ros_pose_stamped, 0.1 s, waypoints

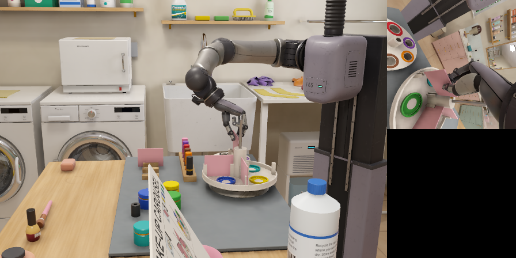R 490 24 140, 7 30 -95, -89 44 7, 0, tips 12 32 105, 19 44 105, 5 43 105, -8 36 48. Base. Camera 1294 948 486, -56 -79 -26, -82 58 1
pose: {position: {x: 0.4902, y: 0.0244, z: 0.1401}, orientation: {x: -0.515, y: 0.842, z: 0.112, w: 0.112}}
gripper: {position: 0.0000}
thumb: {thumb_x: 0.0125, thumb_y: 0.0317, thumb_z: 0.1048}
index: {index_x: 0.0195, index_y: 0.0442, index_z: 0.1051}
middle: {middle_x: 0.0054, middle_y: 0.0432, middle_z: 0.1052}
ring: {ring_x: -0.0085, ring_y: 0.0358, ring_z: 0.0479}
base: {forward: 0.0000, left: 0.0000, turn_left: 0.000}

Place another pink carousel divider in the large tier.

pose: {position: {x: 0.4903, y: 0.0246, z: 0.1365}, orientation: {x: -0.517, y: 0.841, z: 0.113, w: 0.111}}
gripper: {position: 0.0005}
thumb: {thumb_x: 0.0124, thumb_y: 0.0381, thumb_z: 0.1025}
index: {index_x: 0.0189, index_y: 0.0415, index_z: 0.1042}
middle: {middle_x: 0.0050, middle_y: 0.0410, middle_z: 0.1033}
ring: {ring_x: -0.0084, ring_y: 0.0354, ring_z: 0.0483}
